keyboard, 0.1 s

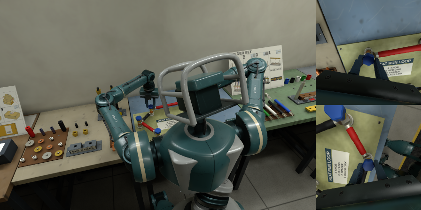R 144 731 746, 0 100 0, 61 0 -79, 34. L -85 729 925, 0 100 -1, 99 0 -16, 34. Base. Camera 822, -3 62 79, 100 6 0

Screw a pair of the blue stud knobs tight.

R> x11 L> x11
